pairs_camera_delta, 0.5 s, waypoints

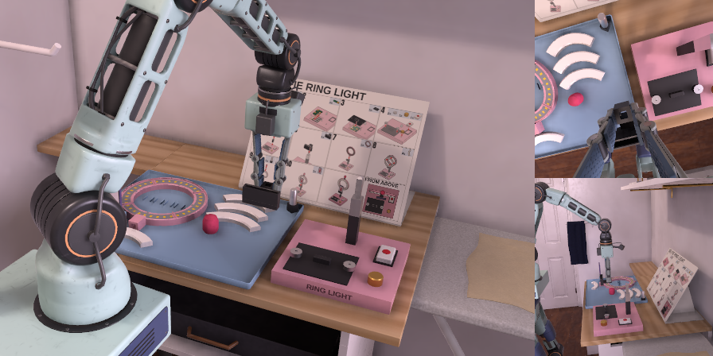R 1 13 1271, -6 89 45, 93 21 -29, 25. Base. Camera 754, 5 -89 -45

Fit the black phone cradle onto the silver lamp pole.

position x=+190 y=-54 z=-18 rotation rx=+0.0 ry=+0.2 rz=-0.3 grip=-25 | base forward=+0 left=+0 turn_left=+0.0
